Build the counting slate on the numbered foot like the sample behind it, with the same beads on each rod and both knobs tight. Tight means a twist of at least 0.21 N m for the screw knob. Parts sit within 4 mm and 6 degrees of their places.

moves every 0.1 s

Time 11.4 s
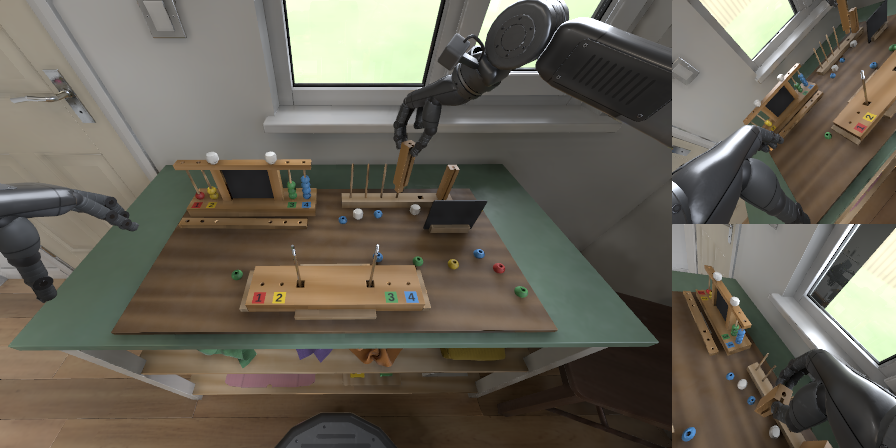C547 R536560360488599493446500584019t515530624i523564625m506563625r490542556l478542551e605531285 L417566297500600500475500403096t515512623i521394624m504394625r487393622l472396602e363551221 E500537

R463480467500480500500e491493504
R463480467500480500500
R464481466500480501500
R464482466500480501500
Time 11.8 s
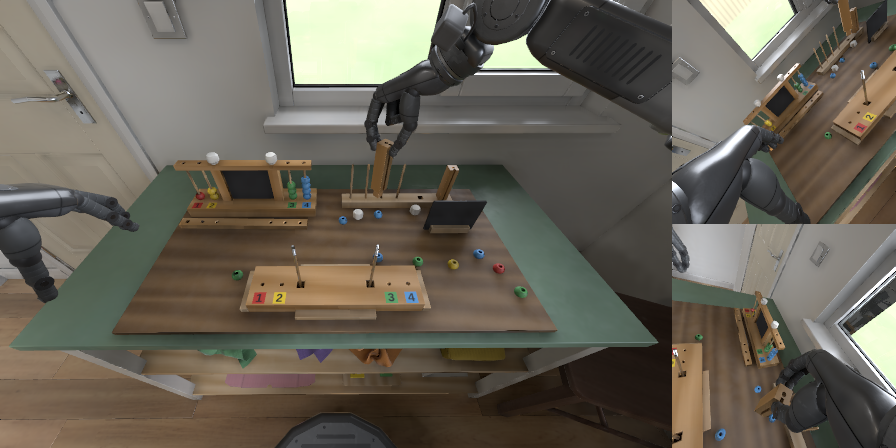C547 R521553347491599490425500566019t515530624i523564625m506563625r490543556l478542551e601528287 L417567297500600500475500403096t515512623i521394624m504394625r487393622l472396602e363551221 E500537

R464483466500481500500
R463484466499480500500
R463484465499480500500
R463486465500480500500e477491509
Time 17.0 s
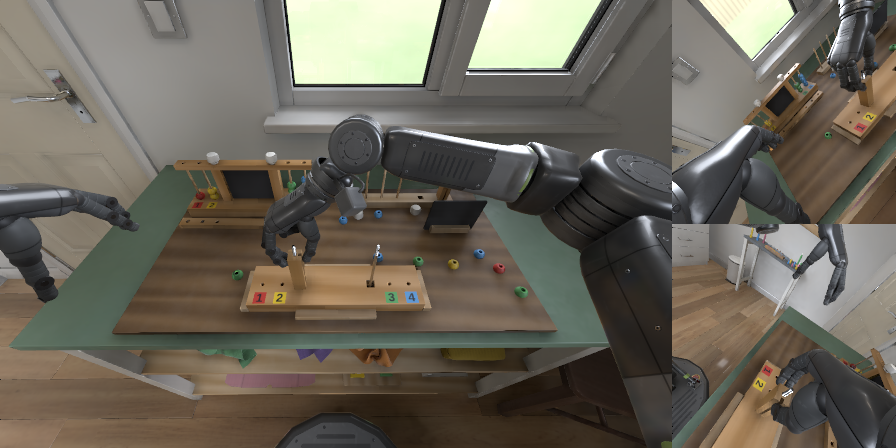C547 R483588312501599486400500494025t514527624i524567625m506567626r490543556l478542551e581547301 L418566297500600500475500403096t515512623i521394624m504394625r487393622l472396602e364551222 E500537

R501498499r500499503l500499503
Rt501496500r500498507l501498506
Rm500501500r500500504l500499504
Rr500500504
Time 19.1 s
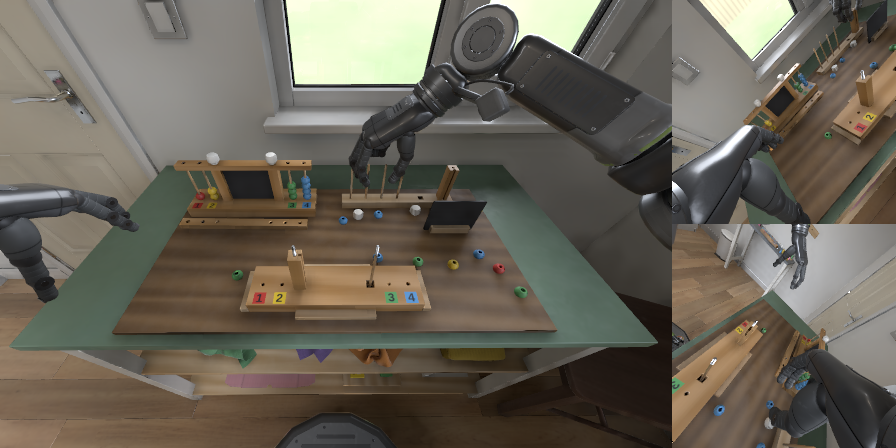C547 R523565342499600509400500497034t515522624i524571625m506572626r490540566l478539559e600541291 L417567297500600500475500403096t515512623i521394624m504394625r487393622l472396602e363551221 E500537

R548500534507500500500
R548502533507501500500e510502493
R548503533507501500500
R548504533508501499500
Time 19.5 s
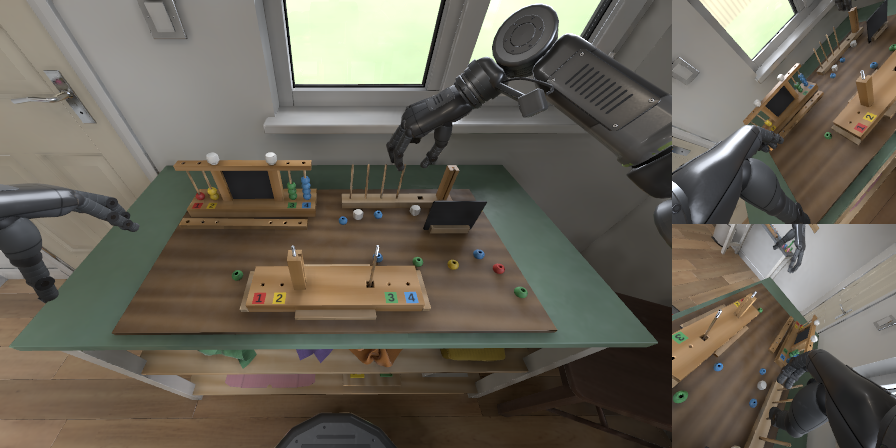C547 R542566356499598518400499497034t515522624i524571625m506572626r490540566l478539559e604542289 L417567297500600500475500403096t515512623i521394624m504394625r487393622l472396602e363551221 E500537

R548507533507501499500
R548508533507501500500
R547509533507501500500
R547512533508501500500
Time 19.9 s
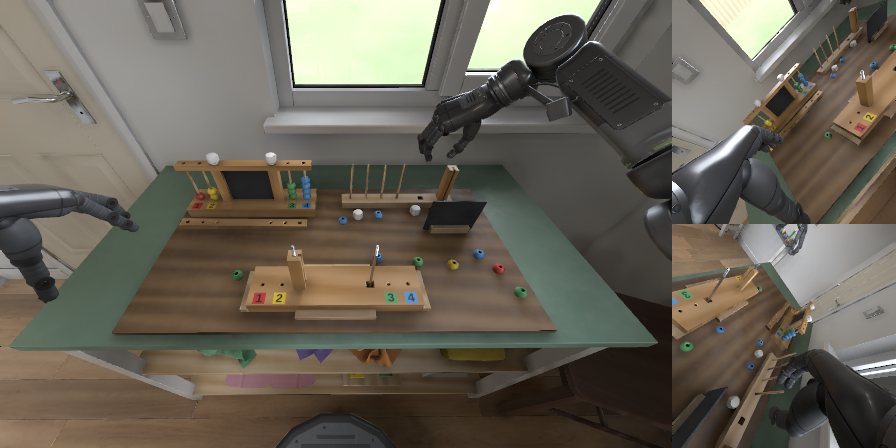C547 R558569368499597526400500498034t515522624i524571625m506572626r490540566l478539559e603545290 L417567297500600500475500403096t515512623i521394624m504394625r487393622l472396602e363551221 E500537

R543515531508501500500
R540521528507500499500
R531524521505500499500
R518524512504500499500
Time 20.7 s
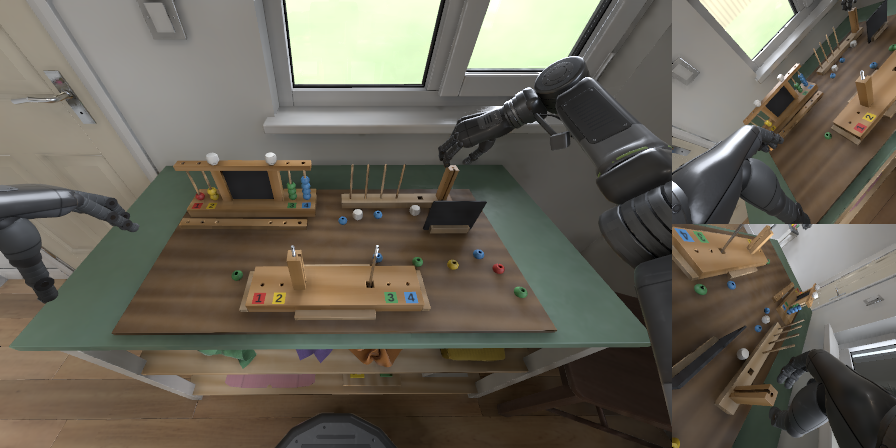C547 R578583383500593537400500499034t515522624i524571625m506572626r490540566l478539559e597549294 L417567297500600500475500403096t515512623i521394624m504394625r487393622l472396602e363551221 E500537

hold
R500506499e502501499
R500513499e504505498
R501516499e503508498
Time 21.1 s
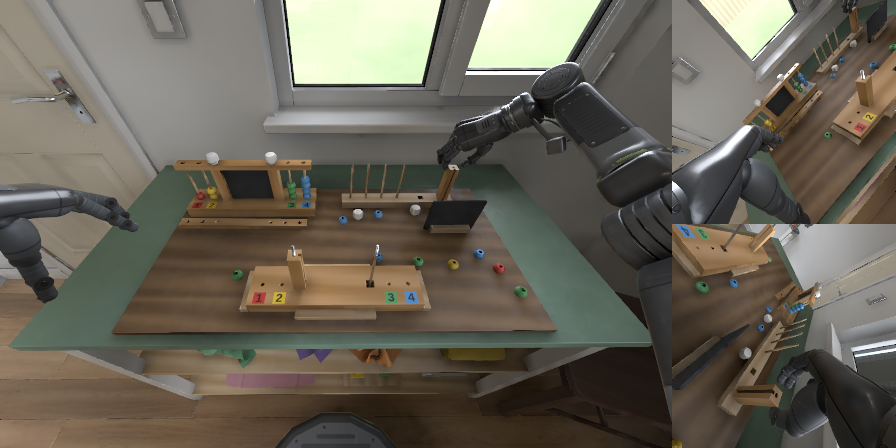C547 R578586383500593537400501499034t515522624i524571625m506572626r490540566l478539559e598550294 L417566297500600500475500403096t515512623i521394624m504394625r487393622l472396602e363551221 E500537

R501514499500500501500e502508498
R500508499
R500505499
hold
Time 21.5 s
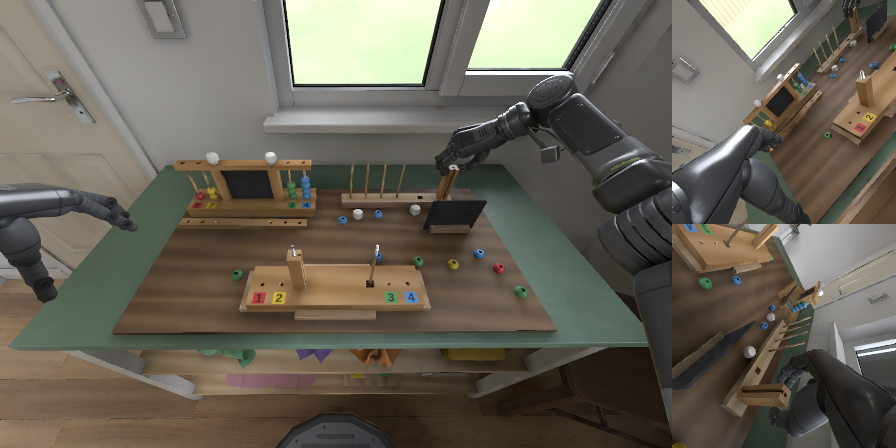C547 R578590383499593537400500499034t515522624i524571625m506572626r490540566l478539559e599552293 L417566297500600500475500403096t515512623i521394624m504394625r487393622l472396602e363551221 E500537

hold
hold
Rt500503500i500498500m500496500
Rt500505500i500496500m500494500
Ri500496500
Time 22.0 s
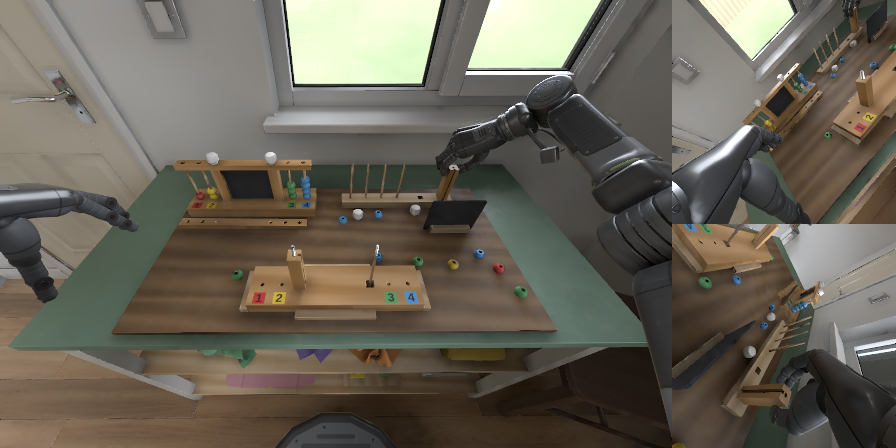C547 R577590383499593537400500499028t515526624i524569625m506567626r490540566l478539559e598552294 L417566297500600500475500403096t515512623i521394624m504394625r487393622l472396602e363551221 E500537

Rt500504500i500496500m500494500
Rt500504500i500495500m500494500
Rt500504500m500494499
Rt500499500i500495500m500499499
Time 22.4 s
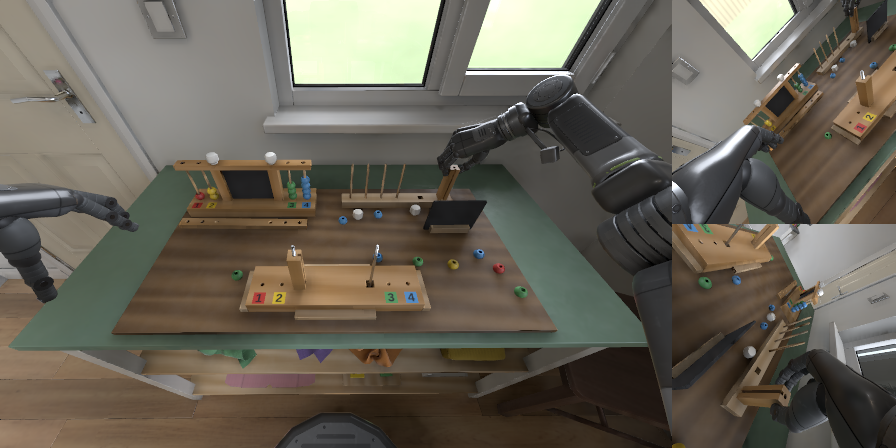C547 R577589383499593537400500499021t515527625i524564625m506563626r490540566l478539559e598552294 L417566297500600500475500403096t515512623i521394624m504394625r487393622l472396602e363551221 E500537

Rt500504499i500499500m500497499
Rt501512497i499496499m500494498r500501498l501501498
Rt502521494i499494498m499490497r500500497
R500498499t502522493i499492497m499489495l501501497
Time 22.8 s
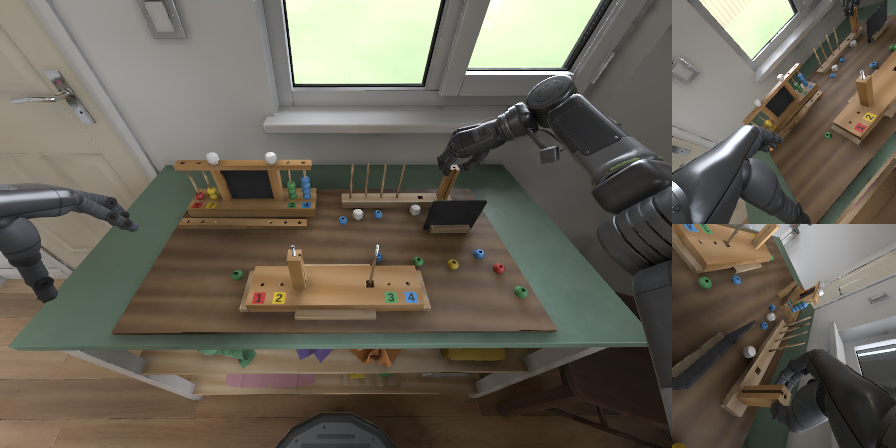C547 R577589383499593537400500499020t515529624i523564626m506563626r490540564l479539558e598552294 L417566297500600500475500403096t515512623i521394624m504394625r487393622l472396602e363551221 E500537

R500494498i499490497m499488495r500500497
R500488498r500500497l500500498
R500481498500501500500l500500498
R499476497500503500500r500500497l500500498
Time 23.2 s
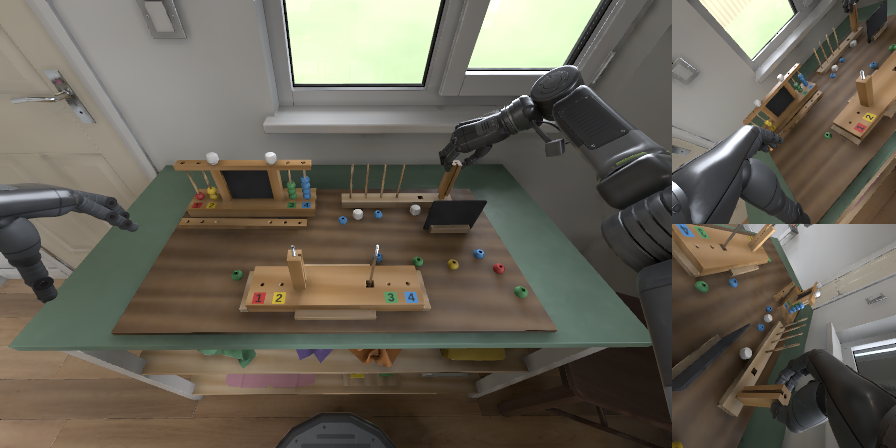C547 R577585383500593537400500500019t516529624i524563625m506562626r490540561l479540555e598551293 L417566297500600500475500403096t515512623i521394624m504394625r487393622l472396602e363551221 E500537

R494471492500508500500
R488469485500514500500r500501497l500501498
R482470477500517500500
R478471473501519500500e531488473
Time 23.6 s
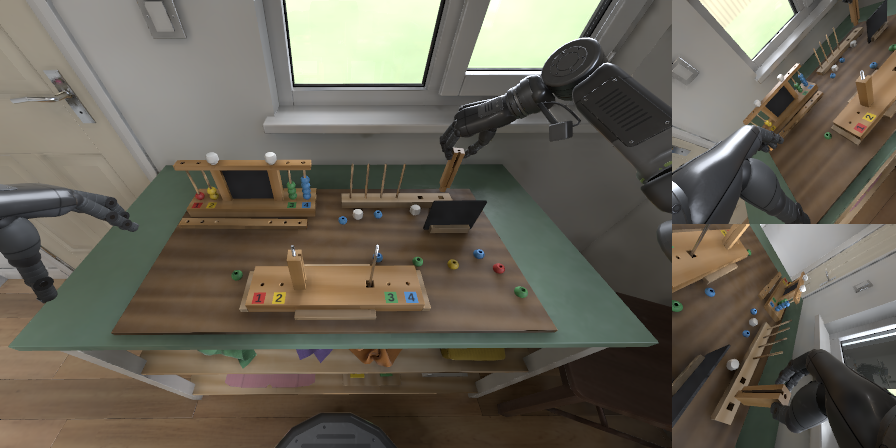C547 R572573377507593537402500519019t516529624i524563625m506562626r490541558l478541553e608547287 L417566297500600500475500403096t515512623i521394624m504394625r487393622l472396602e363551221 E500537

R475474470500519500500t501520494r500501498l500501498e525485475
R473475469500519501500
R473478469500519501500
R473478469500520501500r499501499
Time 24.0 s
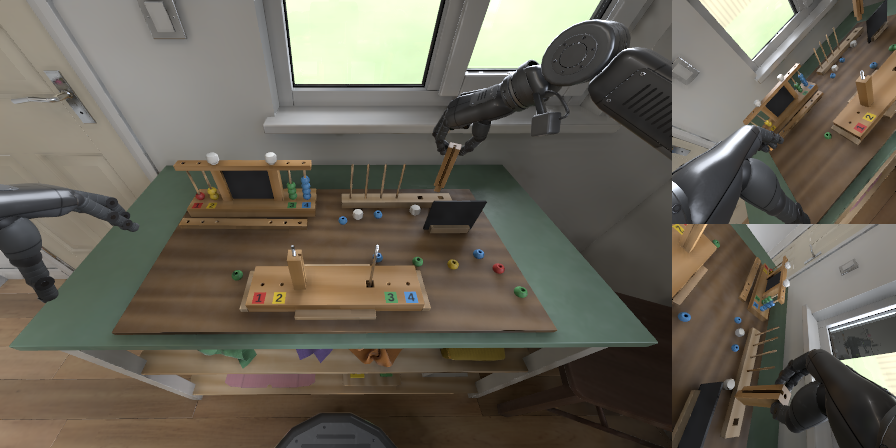C547 R562564365517593534410500544019t516529624i524563625m506562626r490542556l478542551e616542279 L417567297500600500475500403096t515512623i521394624m504394625r487393622l472396602e363551221 E500537

R473479468499520501500
R472478467499519501500
R472480467500519500500
R472480467500520500500e492476500
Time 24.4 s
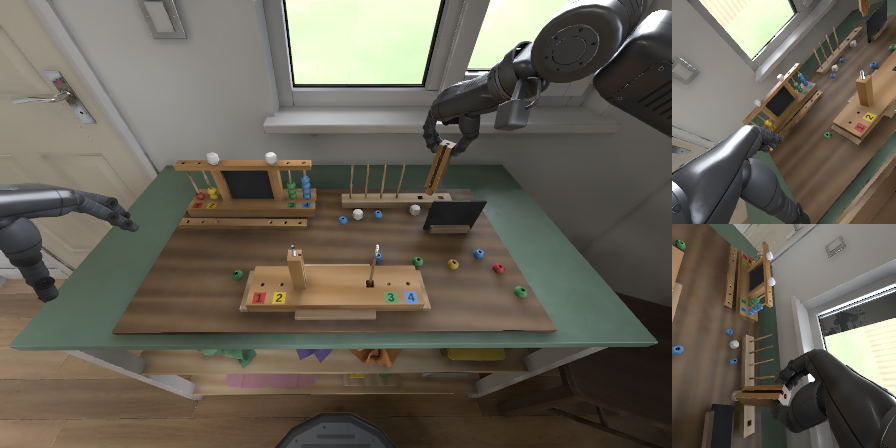C547 R552557352525593529425500566019t516529624i524563625m506562626r490542556l478542551e616535277 L417567298500600500475500403096t515512623i521394624m504394625r487393622l472396602e363551222 E500537

R473482467500520501500
R473482467499520501500
R472484467499520500500
R472484467499520500500
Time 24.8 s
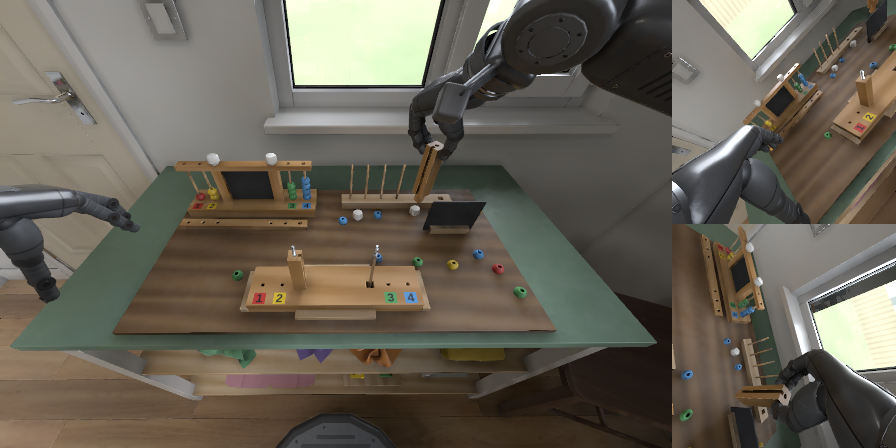C546 R541550340531593521445500584019t516529624i524563625m506562626r490542556l478542551e610525279 L417567298500600500475500403096t515512623i521394624m504394625r487393622l472396602e363551222 E500537

R472485467500519500500
R472486466500519500500e469471508
R472488466500520500500e466469506
R472489466500520500500e462468504
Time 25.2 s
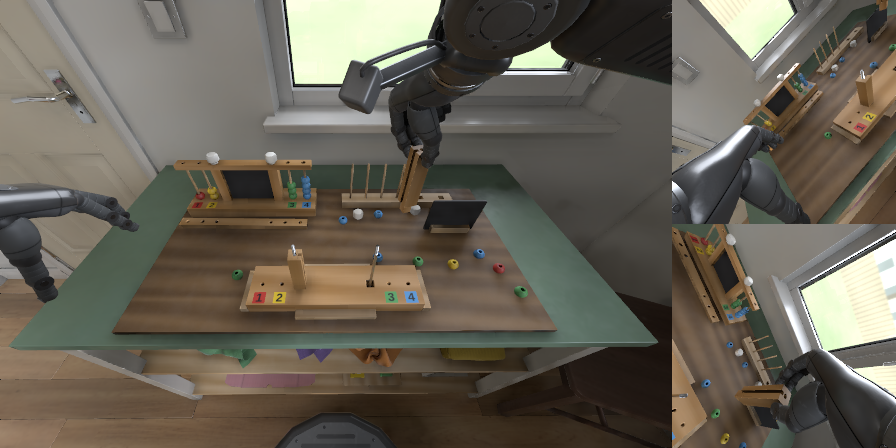C547 R530545326536593512469500595019t516529624i524563625m506562626r490542556l478542551e599514281 L417566297500600500475500403096t515512623i521394624m504394625r487393622l472396602e363551222 E500537

R472491467500519501500e461464498
R473495468499518501500e461461491
R478502473499516500500e465466489
R484509478500514500500e470479494
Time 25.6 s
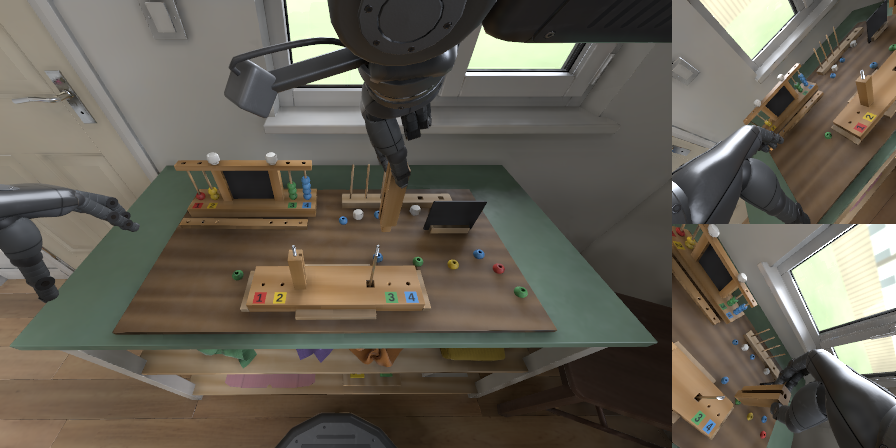C546 R521544315537593504490500599019t516529624i524563625m506562626r490542556l478542551e584500279 L418567298500600500475500403096t515512623i521394624m504394625r487393622l472396602e364551222 E500537

R491513488500509500500t500521493m500490496r500501500e482493501
R497514495500505501500e491500504
R501510499
hold
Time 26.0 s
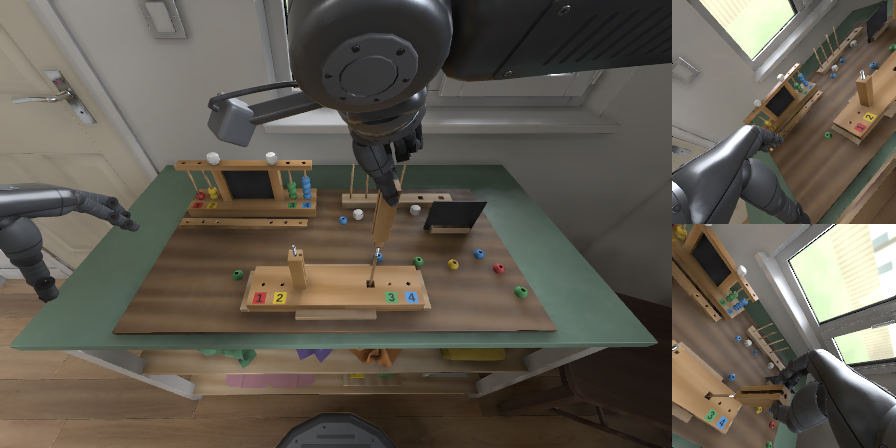C547 R518549312537593501499500600019t515529624i524563625m507563626r490543556l478542551e580498280 L418567298500600500475500403096t515512623i521394624m504394625r487393622l472396602e364551222 E500537

hold
hold
hold
R501499501500499499500
R501500501
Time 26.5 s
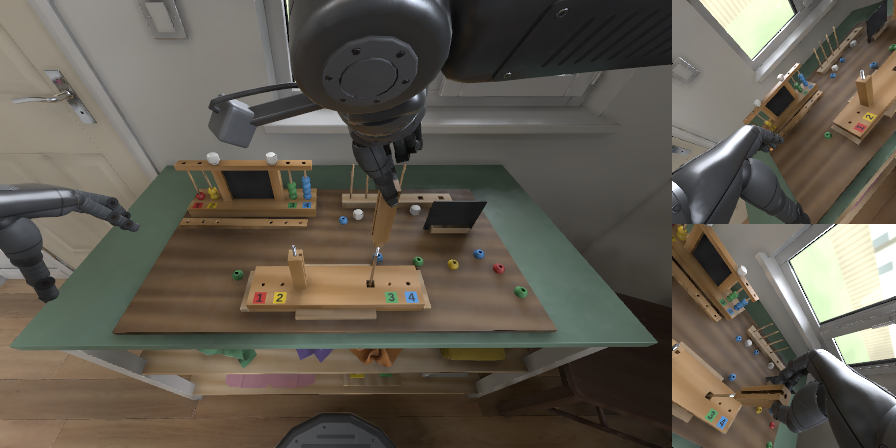C546 R518549312537593501498500600019t515529624i524563625m507563626r490543556l478542551e580499280 L418567298500600500475500403096t515512623i521394624m504394625r487393622l472396602e364551222 E500537

R501502501500499499500
R501503500
R501504500t502521494
R501505499
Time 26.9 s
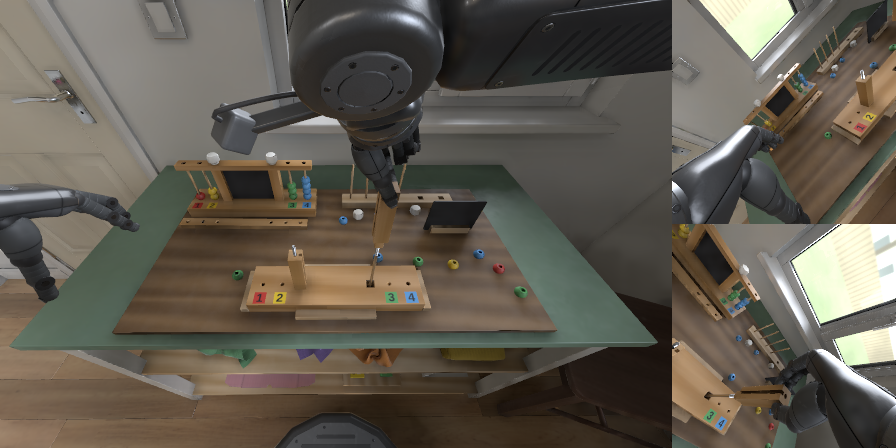C546 R518551313538592501498500600019t515529624i524563625m507563626r490543556l478542551e580499281 L418567298500600500475500403096t515512623i521394624m504394625r487393622l472396602e364551222 E500537

R501505499
R501505499
hold
hold
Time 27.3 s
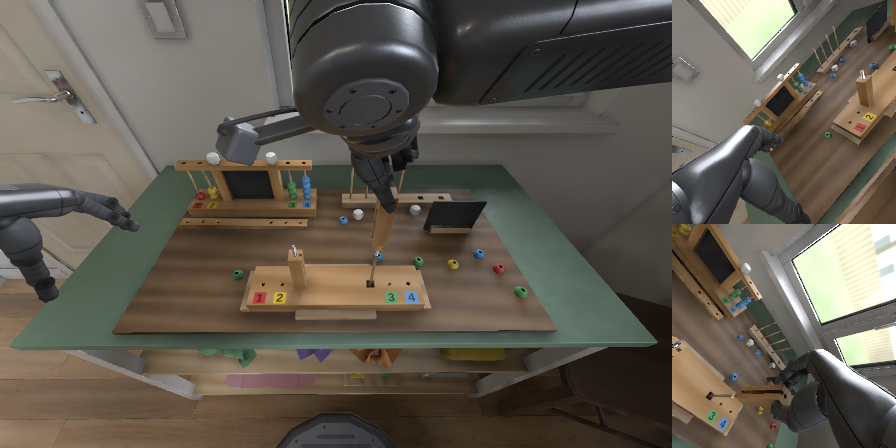C546 R518553312538592501498500600019t515529625i524563625m507563626r490543556l478542551e579500281 L418567298500600500475500403096t515512623i521394624m504394625r487393622l472396602e364551222 E500537

hold
R501508499
R502517500
R502528500
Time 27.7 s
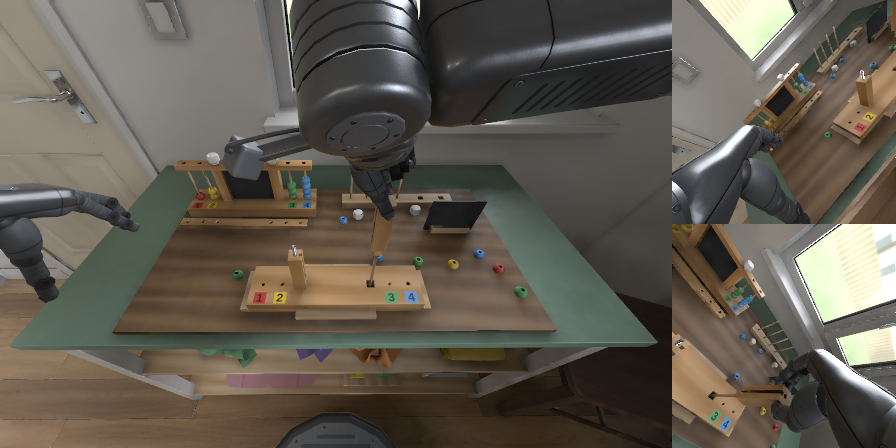C546 R518556312538592501497500600019t515529625i524563625m507563626r490543556l478542551e579501282 L418567298500600500475500403096t515512623i521394624m504394625r487393622l472396602e364551222 E500537

R501534500
R501540499t503521493m499489495e494512512
R501542499
R501540499
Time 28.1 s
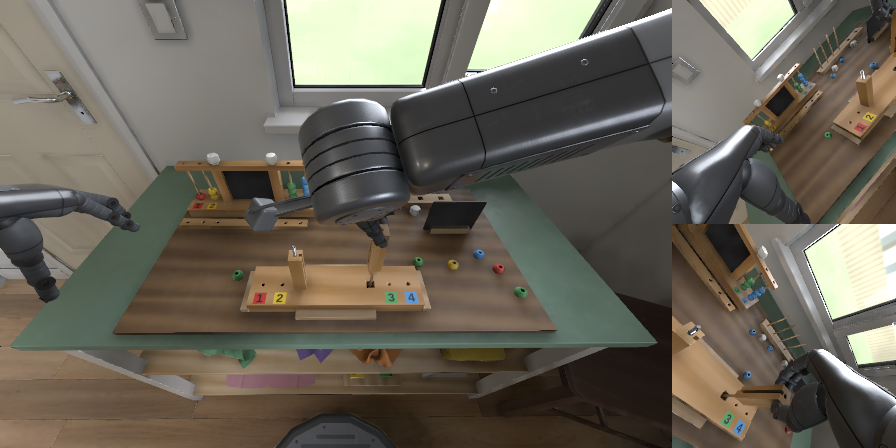C546 R518571313538592501498500600019t515529625i524563625m506562626r490543556l478542551e578506287 L418567298500600500475500403096t515512623i521394624m504394625r487393622l472396602e364551222 E500537

R501537499
R501527499
R501517499
R501511500
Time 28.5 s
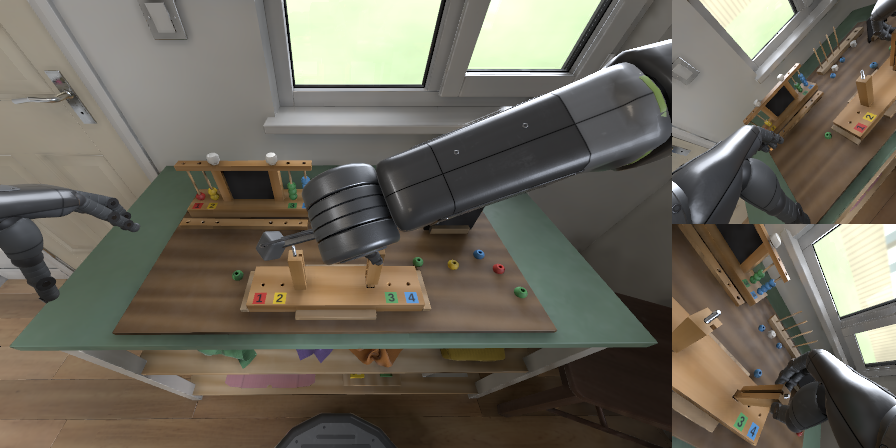C546 R518584312538592501498500600019t516529625i524563625m506562626r490543556l478542551e576512291 L418567298500600500475500403096t515512623i521394624m504394625r487393622l472396602e364551222 E500537

R501510499
R501509499
R501508500
R501505500
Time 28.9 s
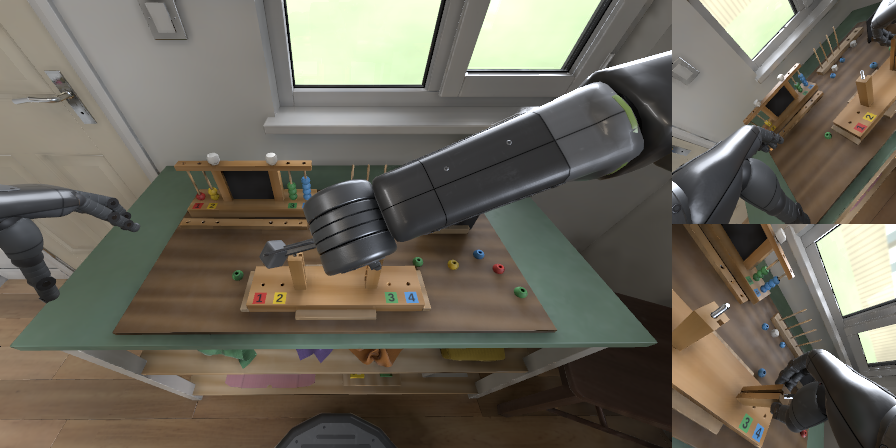C546 R518588313538592501498500600019t516529625i524563625m506562626r490543556l478542551e575514293 L418567298500600500475500403096t515512623i521394624m504394625r487393622l472396602e364551222 E500537

hold
R501499499
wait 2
Rt501511497i499495498m500494498
Rt499500500i500499500m500499500
Rt500499500i500501500m500501500
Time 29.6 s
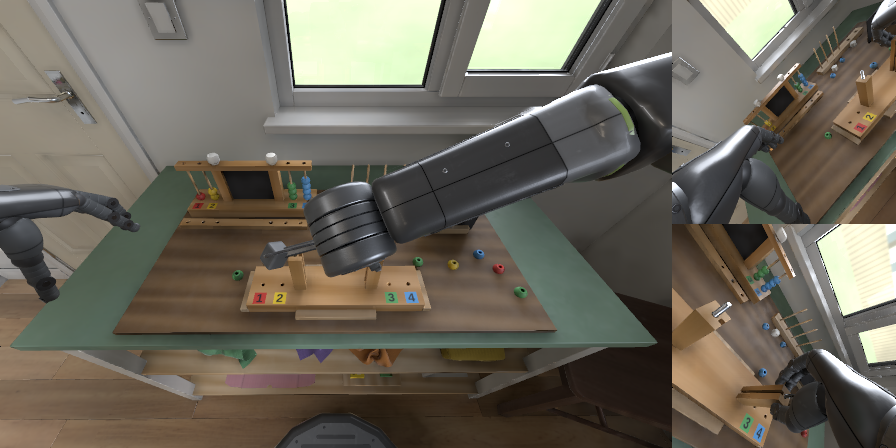C546 R518588313538592501498500600021t515527625i524564626m506563626r490543556l478542551e575514293 L418567298500600500475500403096t515512623i521394624m504394625r487393622l472396602e364551222 E500537

Rt500499500i500502500m500502500
Rt500499500i500503500m500502500
Rt500498500i500503500m500503500
Rt500494500i500506500m500508499r500499504l501498502
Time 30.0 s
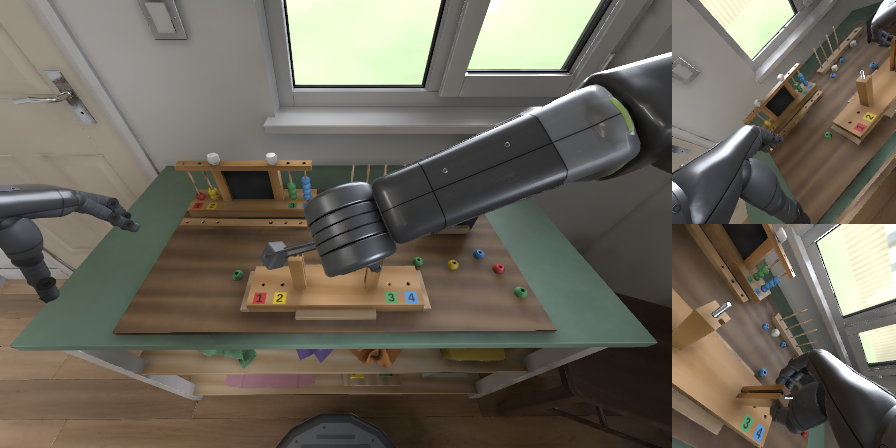C546 R518588313538592501498500600026t515526625i524567626m506566626r490543556l478542551e575514293 L418567298500600500475500403096t515512623i521394624m504394625r487393622l472396602e364551222 E500537

Rt500495500m500506499l501497503
Rt500497500r500498507l500498505
hold
Rr500501503l500500502
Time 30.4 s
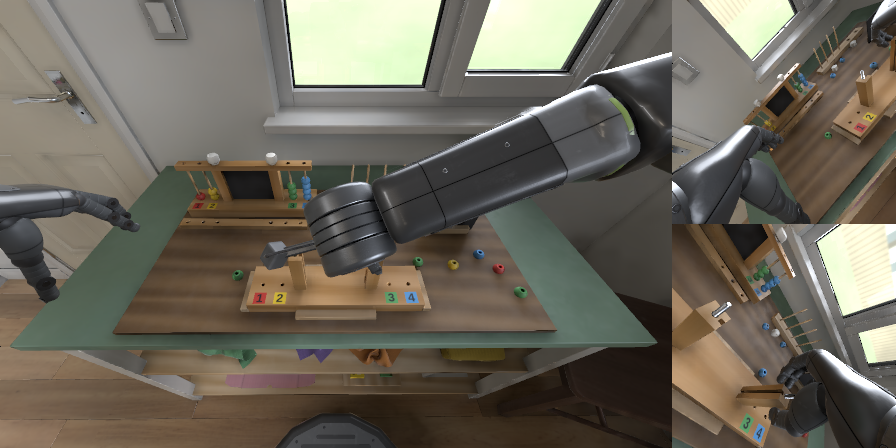C546 R518588313538592501498500600035t515522625i524571625m506571625r490541563l478539556e575514293 L418567298500600500475500403096t515512623i521394624m504394625r487393622l472396602e364551222 E500537

Rr500500502l501500502
Rr500500502
R501498499r500499503
Rr500499501l500500502
Rr500499501
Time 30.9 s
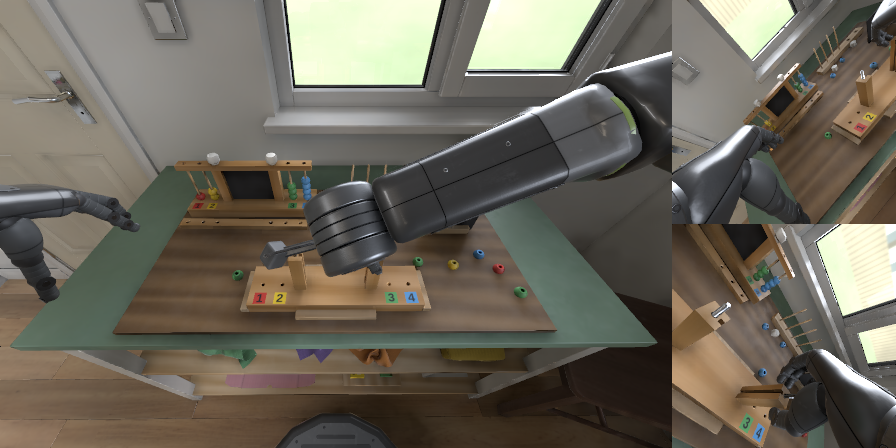C546 R518588313538592501498500600035t515522625i524571625m506571625r490540566l479539558e575514293 L418567298500600500475500403096t515512623i521394624m504394625r487393622l472396602e364551222 E500537

R501493499
R501483499e500490493
R506473504501500501500e513485488
R516467511501500504500
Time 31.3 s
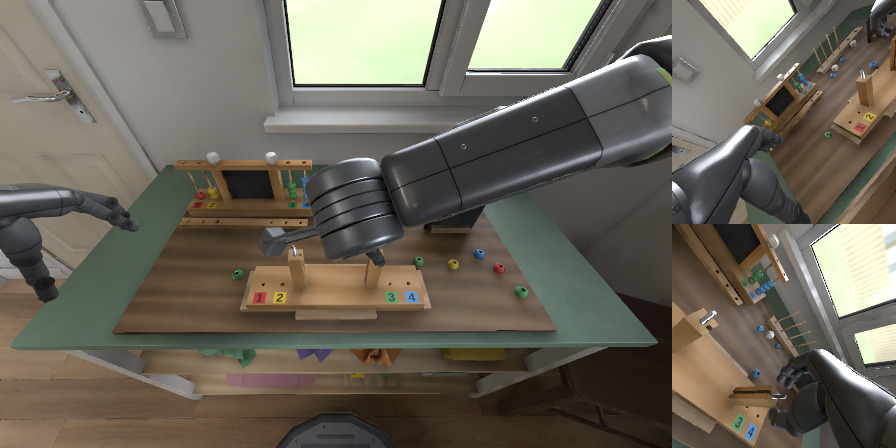C547 R520580313537593502497499600035t515522625i524571625m506571625r490540566l478539559e577511291 L418567297500600500475500403096t515512623i521394624m504394625r487393622l472396602e364551222 E500537

R529469520502500506500
R540477528502500508500
R547486534502500508500
R549492536502500509500e553520477 L501499500
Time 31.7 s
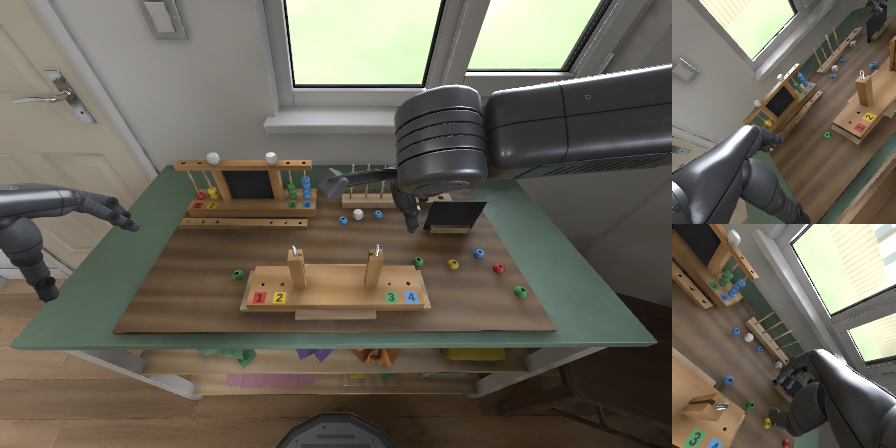C546 R534572325527596504498497600035t515522625i524571625m506571625r490540566l478539559e596513283 L418567298500600500475500403096t515512623i521394624m504394625r487393622l472396602e363551222 E500537

R548497535502500508500e547522477
R548500536502500508500e542523477
R548503535502500508500
R549505536503500509500
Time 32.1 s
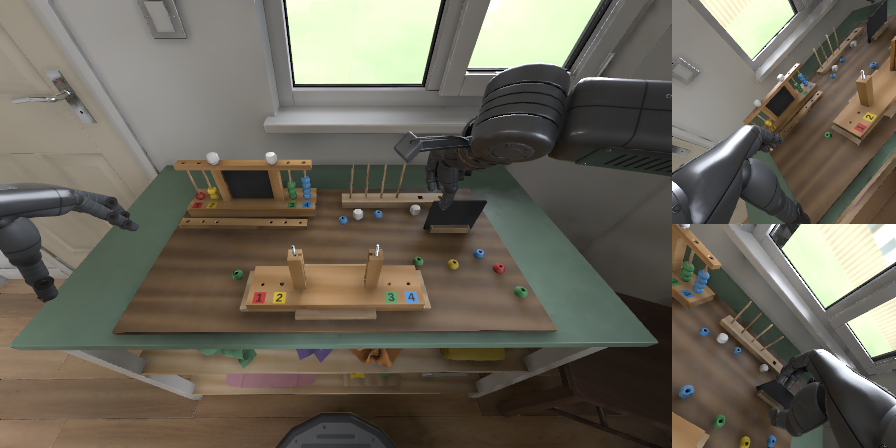C547 R552573340516598506498494600035t515522625i524571625m506571625r490540566l478539559e613522274 L417566298500600500475500403096t515512623i521394624m504394625r487393622l472396602e363551222 E500537

R548509535503500509500
R547513534503500508500
R544518531503500508500e517520486
R539524528502500507500
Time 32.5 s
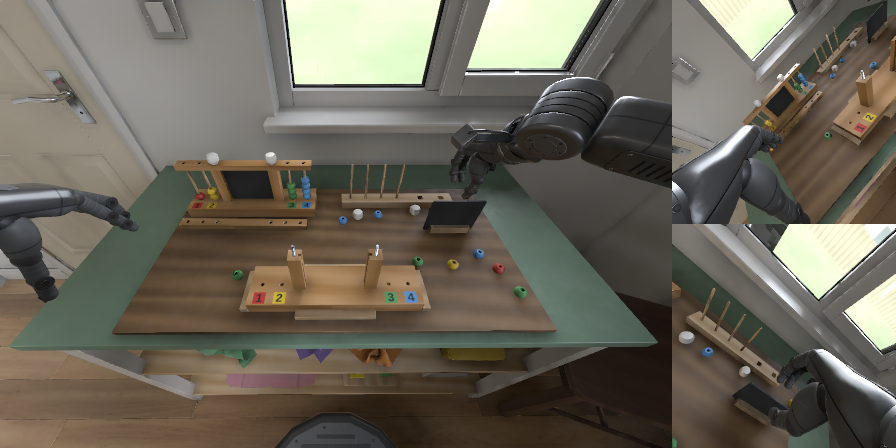C546 R570579353505599509499491600035t515522625i524571625m506571625r490540566l478539559e622532268 L417567298500600500475500403096t515512623i521394624m504394625r487393622l472396602e363552222 E500537

R528526520502500506500
R515527510501500504500
R505520503
R501510500
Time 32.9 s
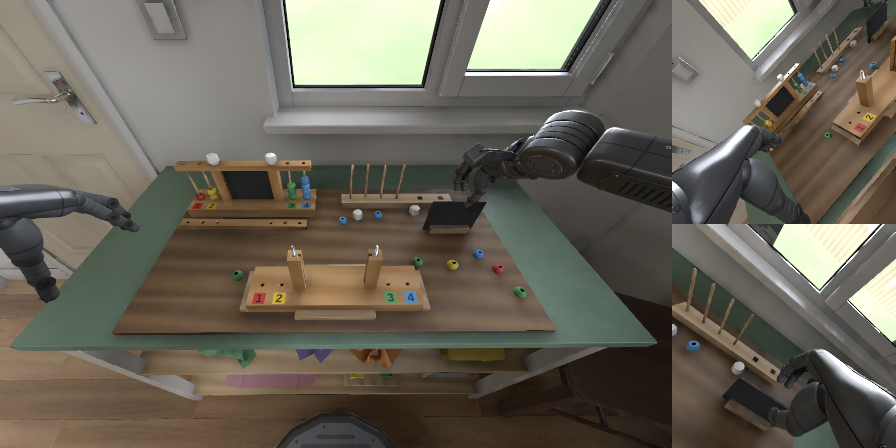C546 R575589358500600510499490600035t515522625i524571625m506571625r490540566l478539559e625538266 L417567298500600500475500403096t515512623i521394624m504394625r487393622l472396602e363551222 E500537

R499501499501500500500
hold
hold
R500511499t500504500i500497500m500497500
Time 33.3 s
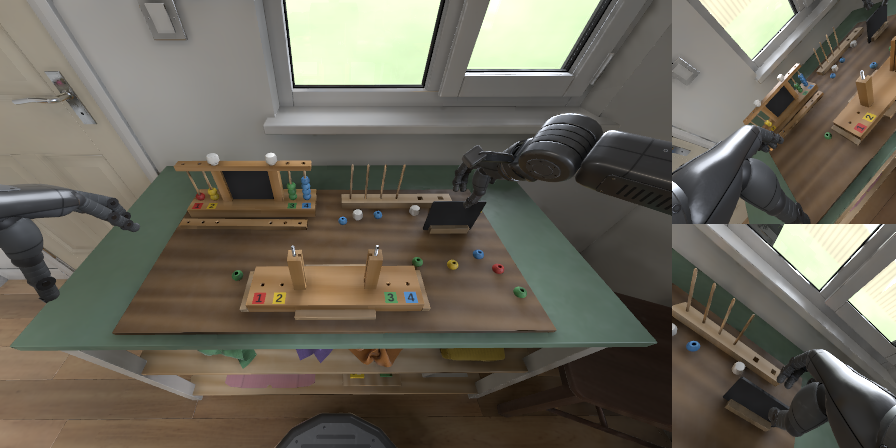C546 R575589358500599511499489599035t515522625i524571625m506571625r490540566l478539559e625538266 L417567298500600500475500403096t515512623i521394624m504394625r487393622l472396602e363551222 E500537

R500522499t500507500i500495500m500495500
R500527499i500495500m500495500
R500522500t500502500i500499500m500499500
R501514500t500507498i499497499m500497499r500500499
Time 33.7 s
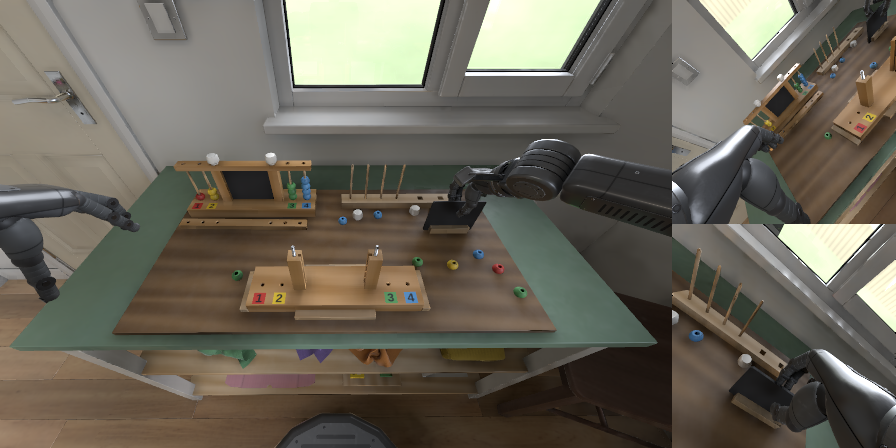C546 R575599357500599510499490599024t515528625i524567625m506567625r490540566l478539559e625542267 L417567298500600500475500403096t515512623i521394624m504394625r487393622l472396602e363551222 E500537

R501506500t500501500i500498500m500498500r500501500
R500501499t500506498i500497499m500497499
Rt501510497i500494499m500495498r500500497l501501498
R500499499t500498500i500499500m500499500r500499500l501500500
